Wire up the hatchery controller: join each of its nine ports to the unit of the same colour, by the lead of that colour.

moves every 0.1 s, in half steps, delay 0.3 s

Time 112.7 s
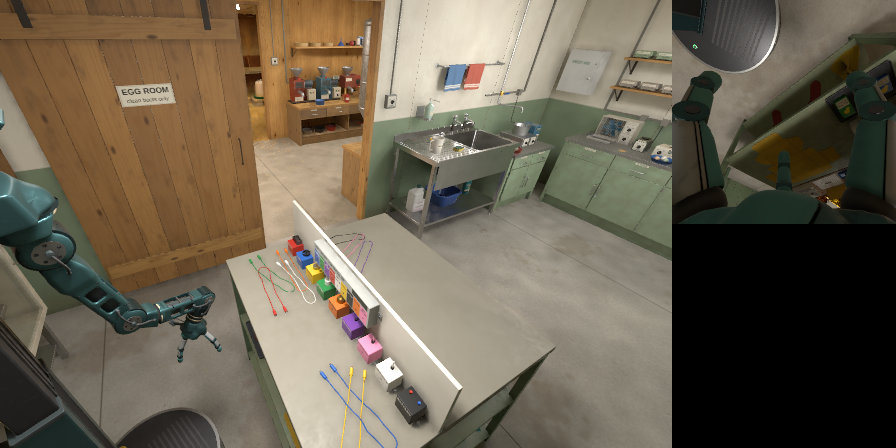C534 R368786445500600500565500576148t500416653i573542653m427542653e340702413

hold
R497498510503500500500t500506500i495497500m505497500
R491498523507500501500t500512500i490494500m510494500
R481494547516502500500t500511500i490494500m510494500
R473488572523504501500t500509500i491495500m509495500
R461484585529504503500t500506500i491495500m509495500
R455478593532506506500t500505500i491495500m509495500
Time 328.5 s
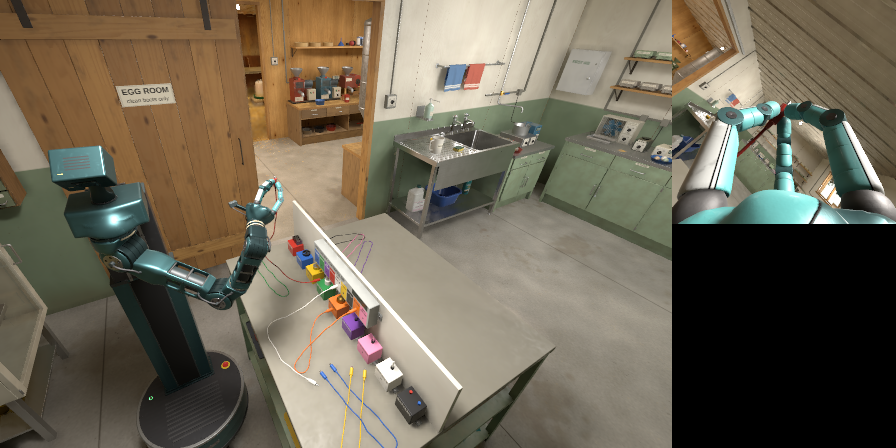C534 R446625488531441574569460440009t500485652i508505650m488507652e405708439

R453540497m504495497
R479518500498496499500m503495498
Rm502496498
R503500500i501500500m501496499
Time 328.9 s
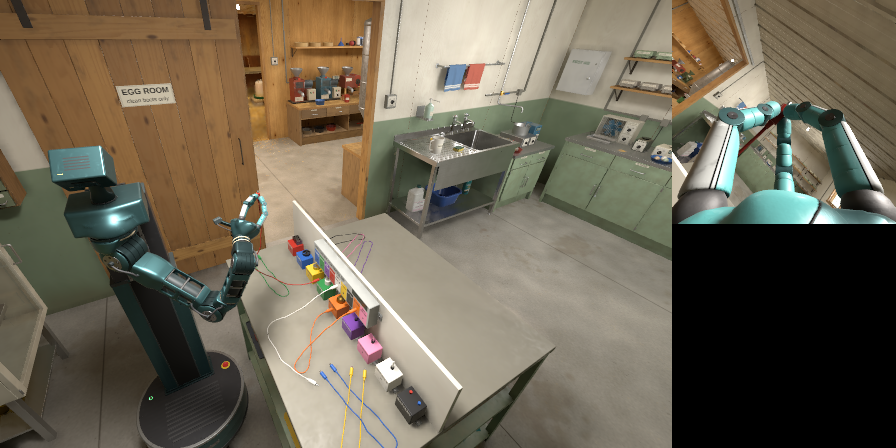C534 R433635486526440576573460444008t500486652i507504650m488507652e398718438

Rm502496498
Rm502496498
Rm502496498
Rm502496498
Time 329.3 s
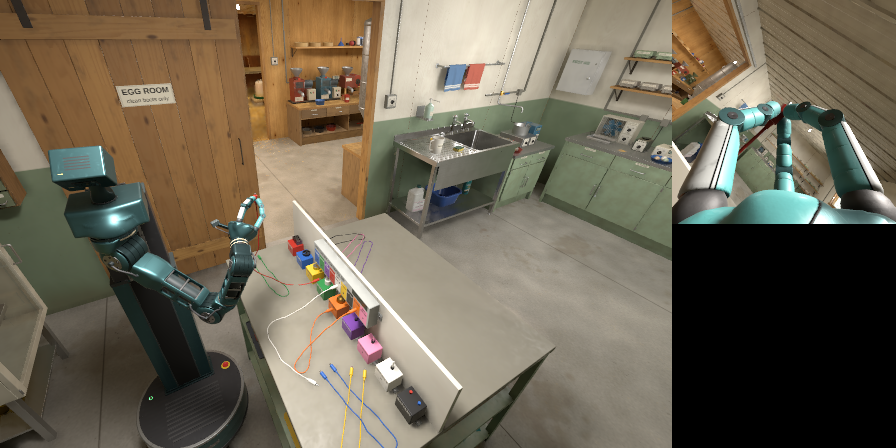C534 R432636486525441577573459445008t500486652i508504650m488507652e397720437

R492508501m502496499
R468532504m502496499
R445556509m502496499
R434566512m503496498
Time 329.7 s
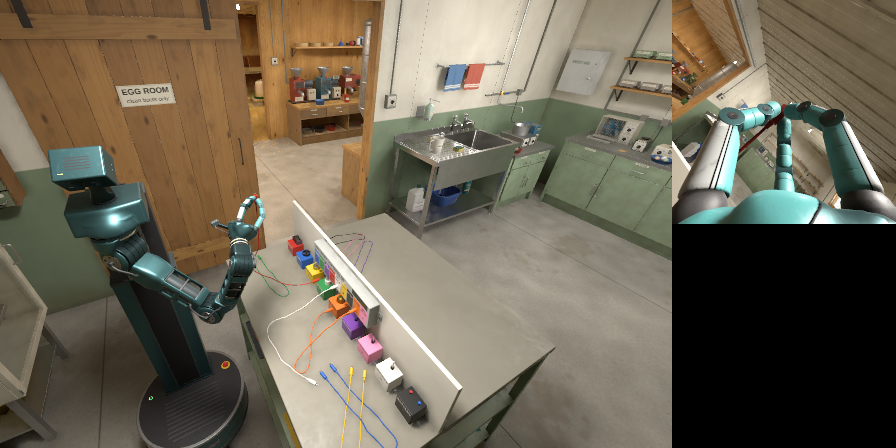C534 R432637486524441577573459445008t500486652i508505650m487507652e396720437

R435566515m503496498
R439566519499498502500m503496498
R447568526496498502500m503496498
R458566537490500502500m503496498
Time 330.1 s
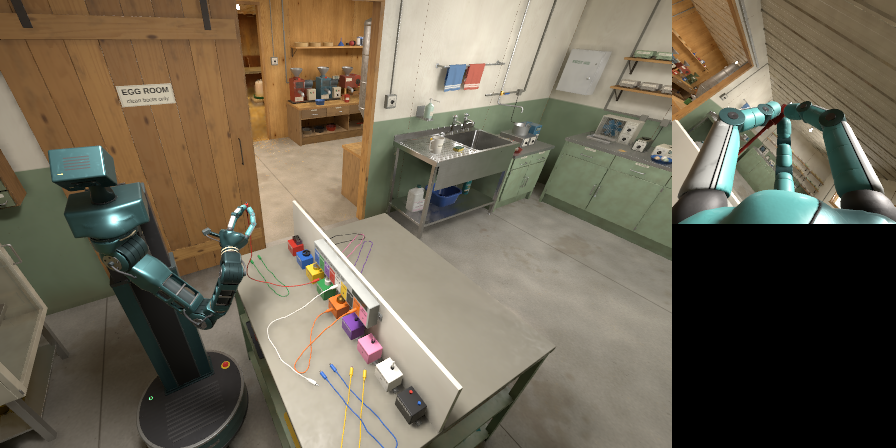C534 R421648488525440576573460445008t500486652i508505650m487507652e387730439

R464564548486500504500m503496498
R470564556483498504500m503496498
R473566559482498506500m503496498
R475566560481500507500m503496498
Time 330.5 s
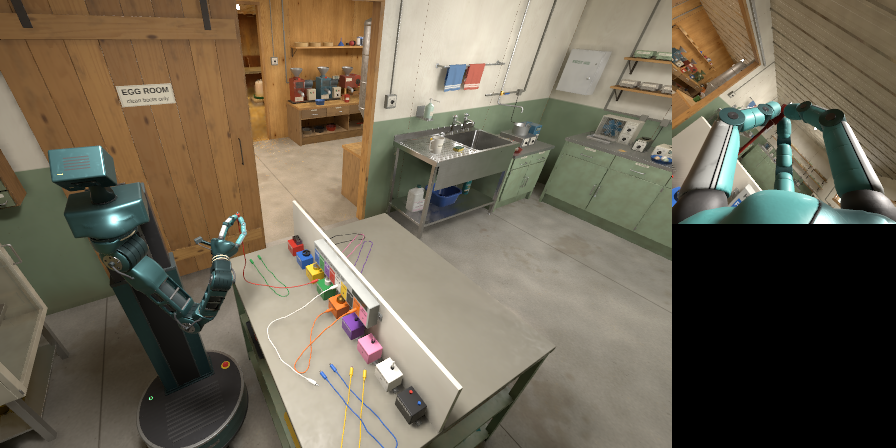C534 R409664496526446580574458447008t500486652i508505650m487507652e370742444

R479564558481502507500m503496498
R488564558478504507500m503496498
R499564560477506509500i499500500m503495498
R513562559474510512500t500504498i498499500m505495498
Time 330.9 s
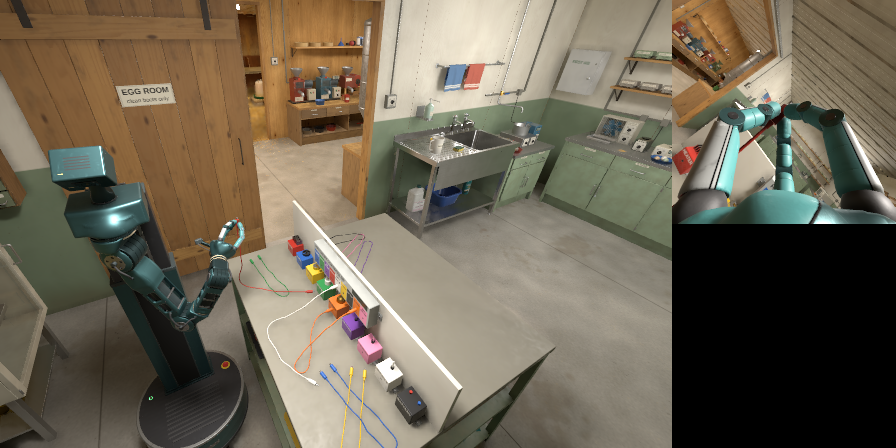C534 R404678508529458586576455453008t500486652i508505650m487507652e360747449

R524562558470514514500m505495498
R533562557469516515500m504495497
R533562557469516515500m504495497
R533560557469516515500m504495497
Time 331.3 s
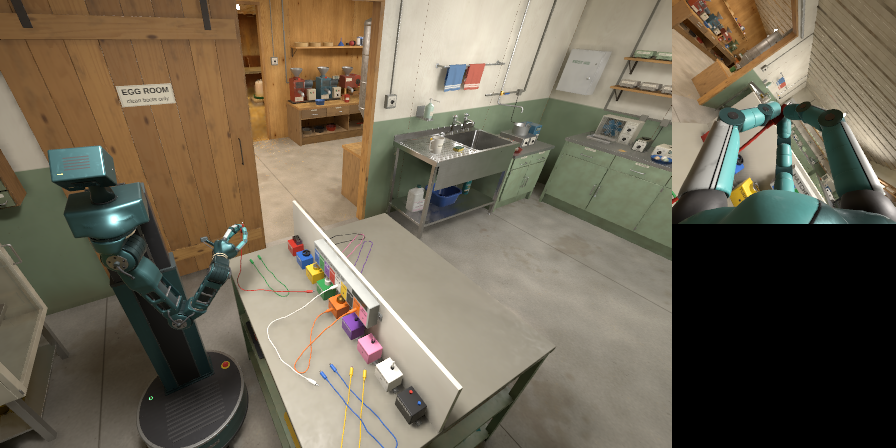C534 R406692521537477590576452456007t500486652i507504650m488507652e356748453

R534560555471516515500m504495497
R535560551473518516500m504495497
R539558544474520518500m504495497
R541554535477520517500m504495498
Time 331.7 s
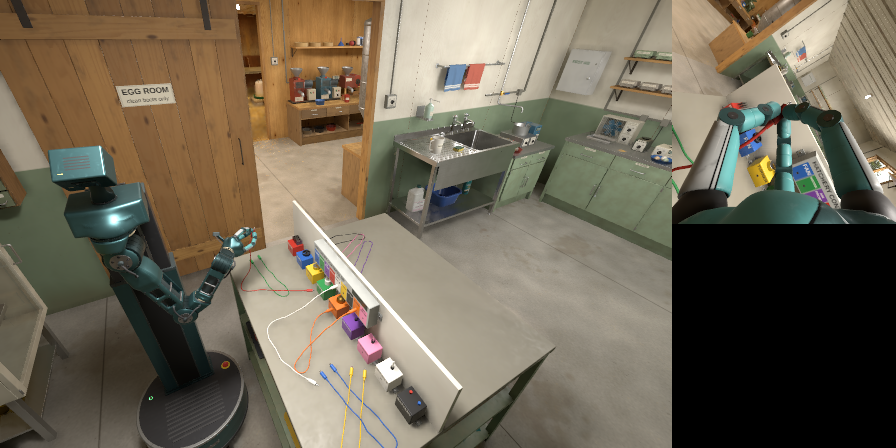C534 R414706533549501587576451457007t500486652i506504650m488507652e358747459

R545552528480522517500m504495498
R546552523483522517500m504495498
R546552523483522517500m504495497
R546550523483524517500m504495497
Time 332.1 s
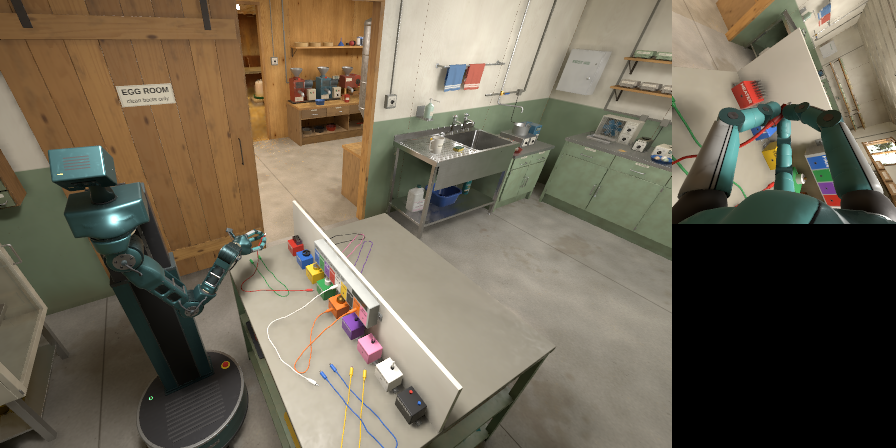C534 R423719541560522577575453454007t500486652i506504650m488507652e361745465

R546550523484524518500m504495497
R547550522484524518500m504495497
R547550522483524517500m504495498
R544550522483522517500m504495498
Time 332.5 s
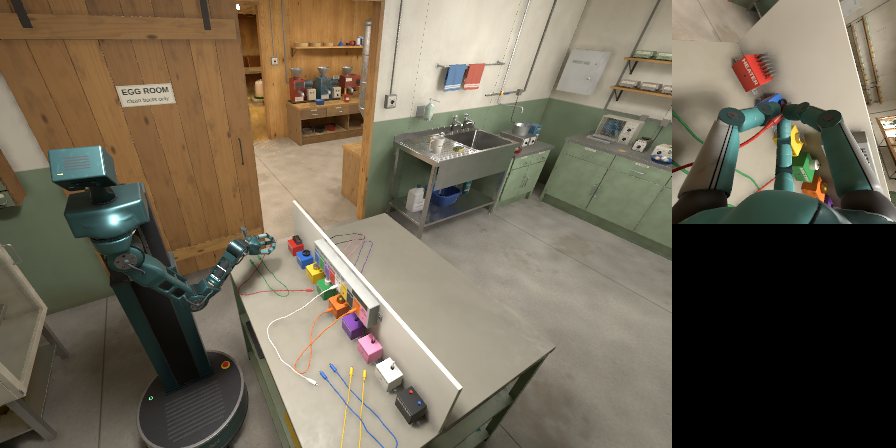C534 R433730546568538562573456447007t500486652i506504650m488507652e364742471

R540544521486520517500m504495498
R532534514490516512500m504495497
R521522510494510508500m504495497
R507510504i501500500m503495498
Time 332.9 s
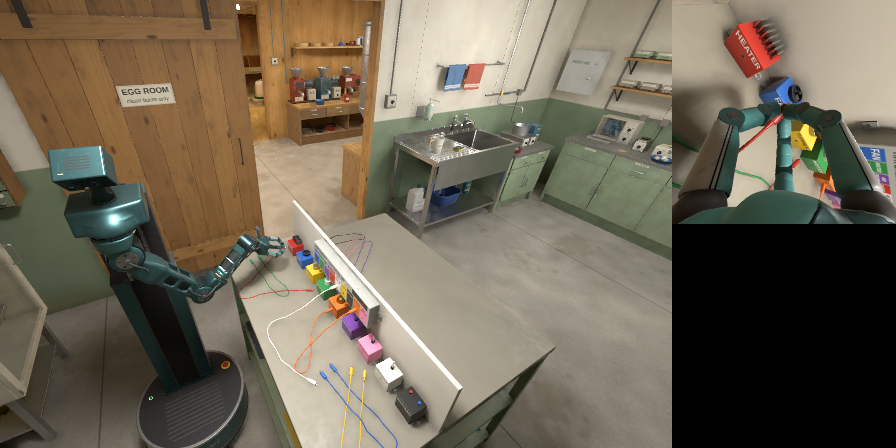C534 R443741550571554545569459440007t500486652i506504650m488507652e369737478

R502502501499502502500t500503498i501501500m502496498
Rm502496498
Rm503496498
Rm503496498
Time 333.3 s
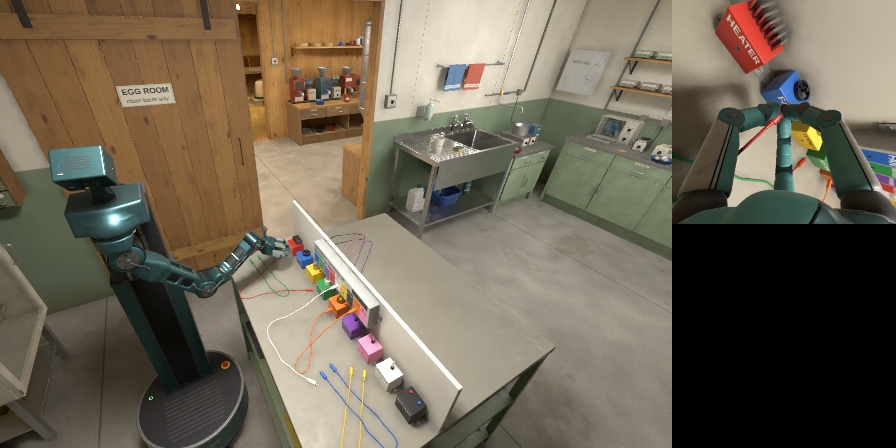C534 R446744551571558540567459438007t500486652i507504650m488507652e371735481

Rt500503499m503496498
Rm503496498
Rm503496498
R501500498m503496498
R506502502m503496498
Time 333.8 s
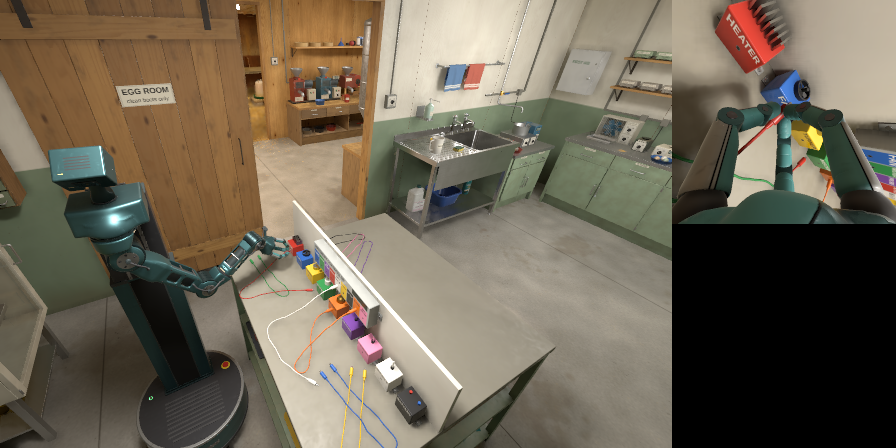C534 R446744551571558540567459438008t500486652i507504650m488507652e371735481

R515504507m503496498
R525506514m503496498
R534510516m503496498
R537512518m503496498
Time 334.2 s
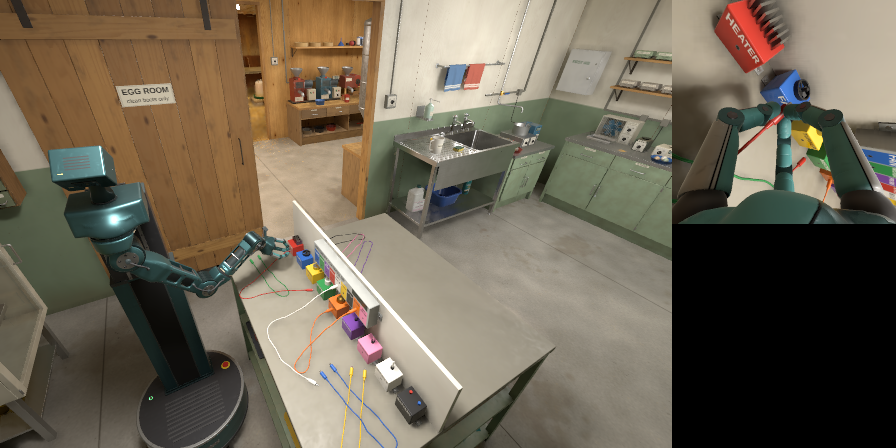C534 R447745552571558540567459438008t500486652i507504650m488507652e372734481

R535512517m503496498
R527512515m503496498
R519512511m503496498
R512508508501500498500m503496498
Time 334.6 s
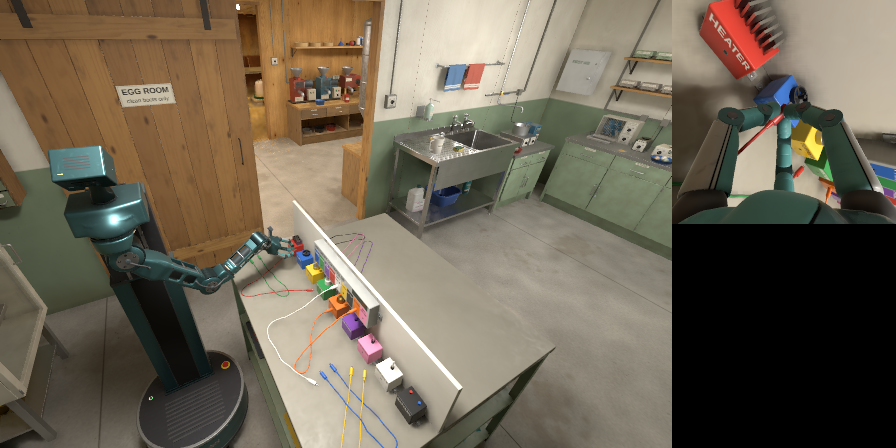C534 R454747555571558539567459438008t500486652i507504650m488507652e376730484

R506506502m503496498
R503506500m503496498
R500508500m503496498
R498510499m503496498
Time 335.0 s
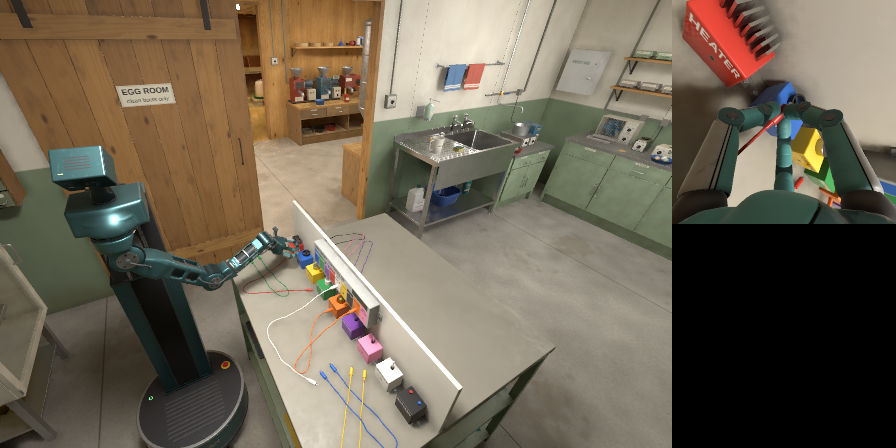C534 R458749558572557540567459438008t500486652i507504650m488507652e378728485

R498508499m503496498
Rm503496498
R500506500m503496498
Rm503496498
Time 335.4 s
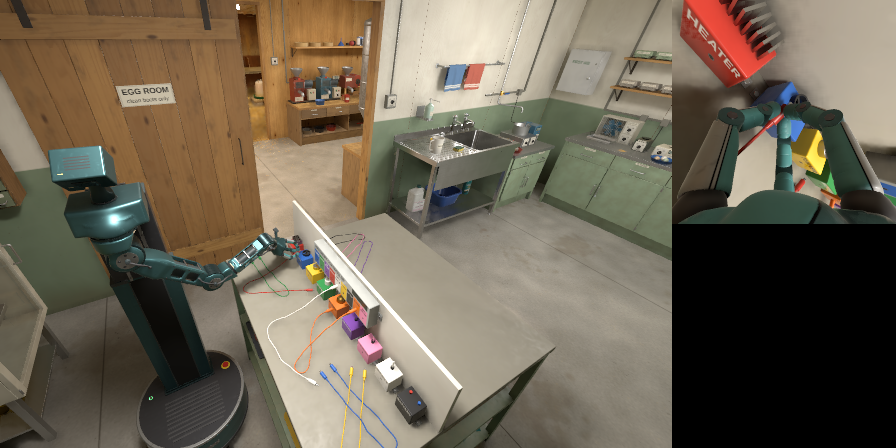C534 R458751558572557540567459438008t500486652i508504650m488507652e378728485

R498506499t500502499m502497499
R497508497t500501500m500499500
R493512496t500499500i501500500m499500500
R493514496t500498500i501501500m499501500
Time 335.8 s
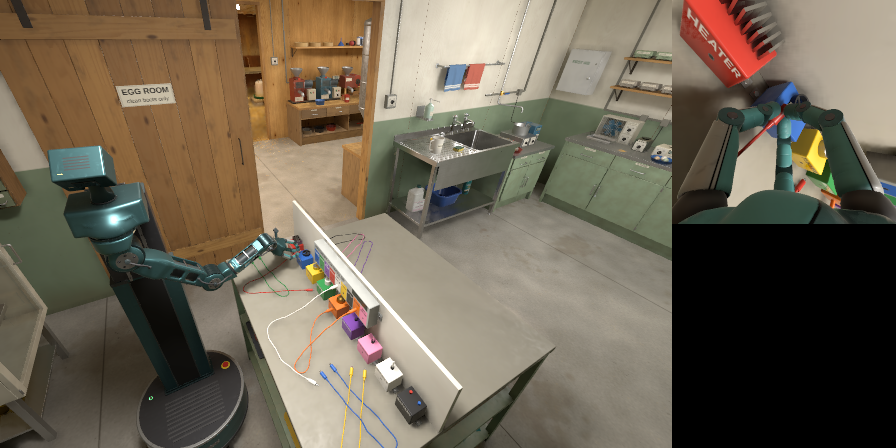C534 R458751558572557540567459438008t500486652i508504650m488507652e378728485

R493516496t500497500i502501500m498501500
R495514496t500498500
hold
R498506499m498501500
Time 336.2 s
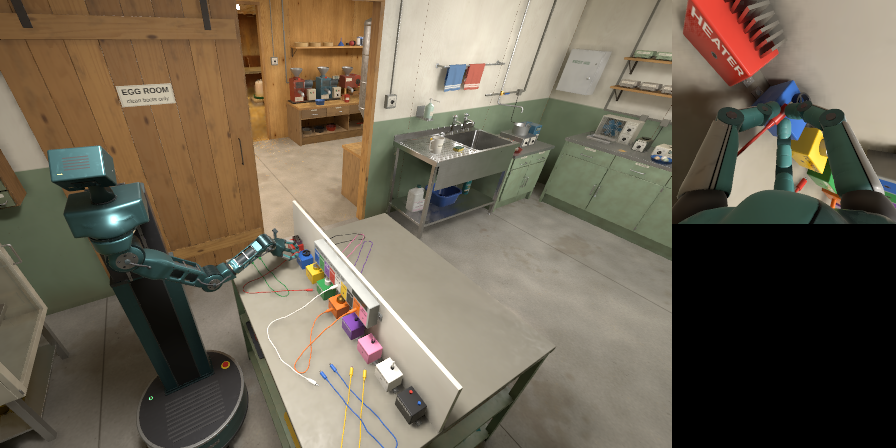C534 R457752557572557540567459438012t500484652i510506651m486508652e377730484

Ri497498498
hold
Rm501500500
Ri496497497
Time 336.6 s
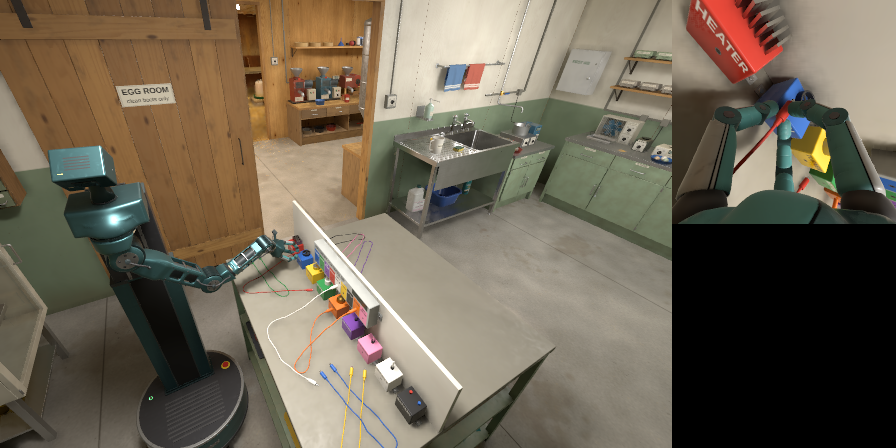C534 R456753557572557540567459438016t500483652i513507652m485509652e376730483

Ri495497497
Rt500503501i501500501m502499501
R498502499t500504500i502501501m503498500
Rt500505500i502501501m503498500
R500500500t500506500m504498500
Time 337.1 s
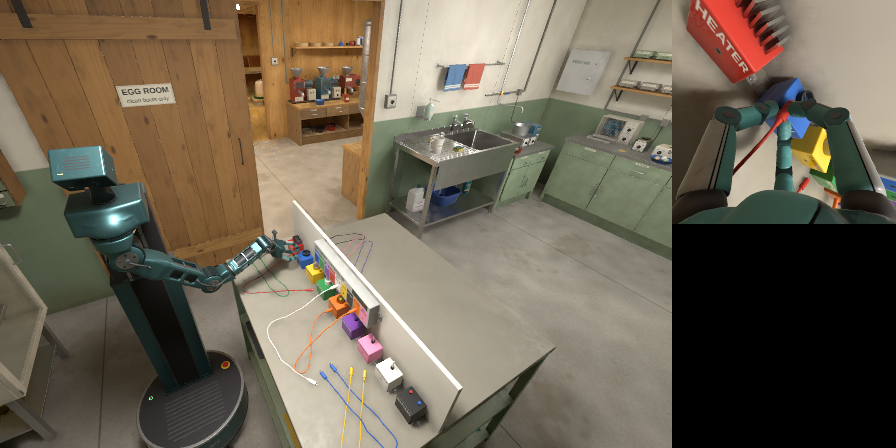C534 R456753557572557540567459438015t500483652i512507651m485508652e376730483

Rt500504498i496498498m504498498
R500496500t500509495i487493494m512493493
R497494500t500510493i485491492m515492491
R494492498m513493492
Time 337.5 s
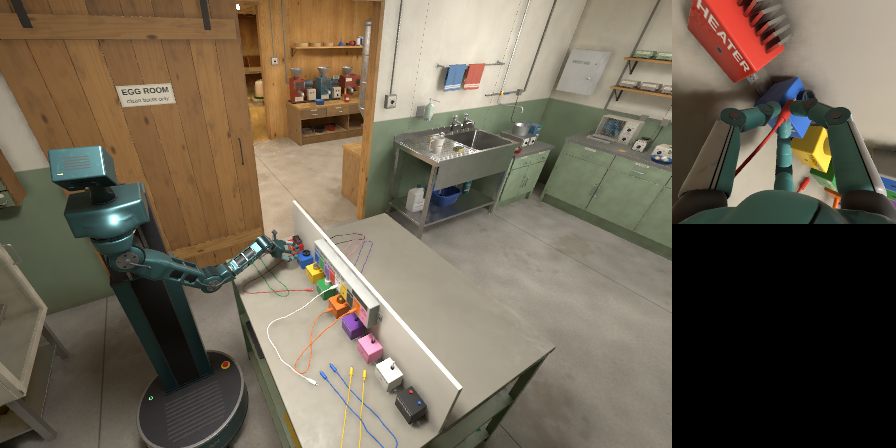C534 R456753556572557540567459438013t500487653i515508652m487507653e376730483

R490492494i488493493
R481488489
R470488485
R462492480
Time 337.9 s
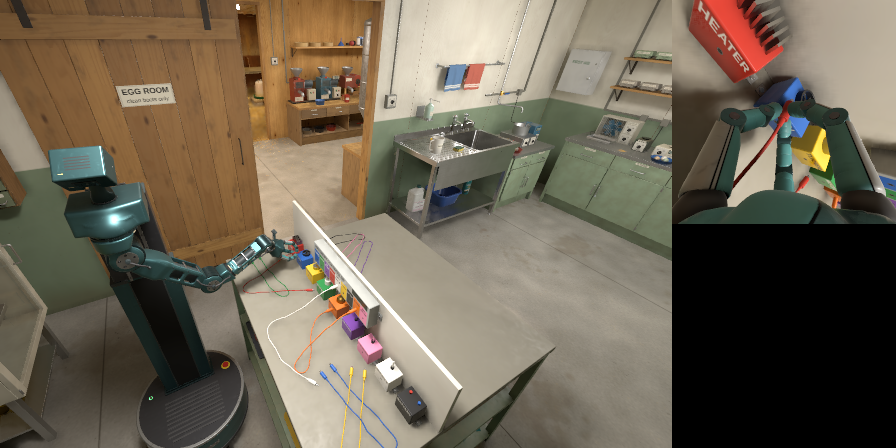C534 R455752556572557540567459438009t500488651i512507651m489506651e375731483

R460498479
R476500488
R493500496
hold
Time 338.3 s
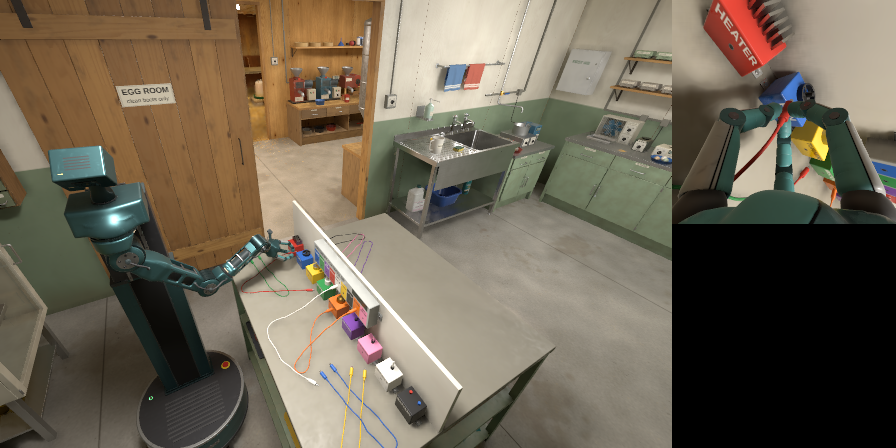C534 R449750553572557540567459438009t500488651i512507651m489506651e371735480

hold
R488498514502500494500t500512494i485492491m515492491
R470496529506500487500t500519489i476487483m524487483
R450498549511500481500t500521487i474485480m527485480
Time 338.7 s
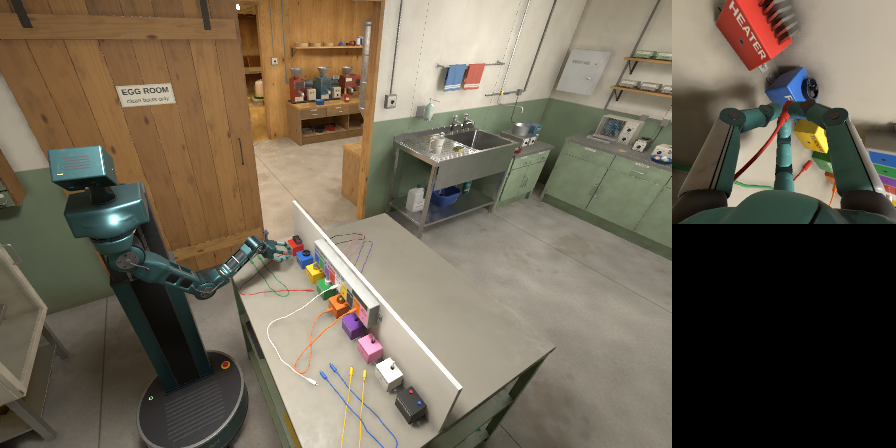C534 R447750552572557540567459438009t500488651i512507651m489506651e370736480

R438500563515500473500t500521487i474485480
R441508563515500473500i474485480
R453518555512500476500m526486480
R479534537507500485500m526486480
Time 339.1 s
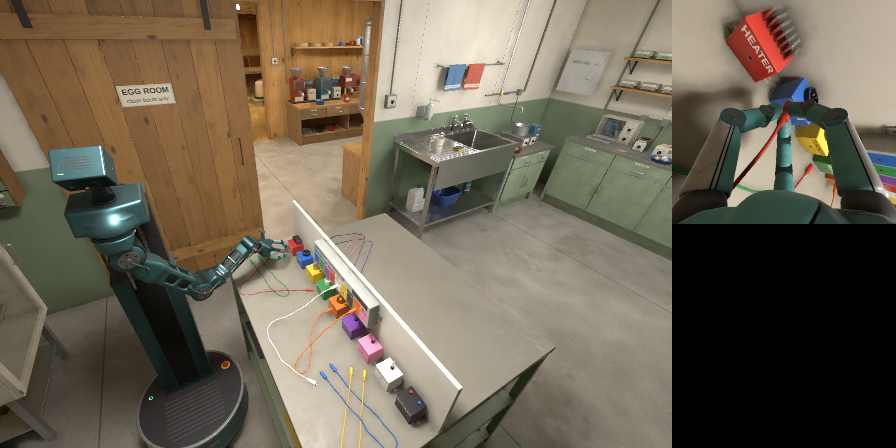C534 R440749559577547543563456436007t500489651i512507651m490506651e361740480

R499546523m526486480
R512550513501498498500m526486480
R517546511m526486480
R515534507m526486480
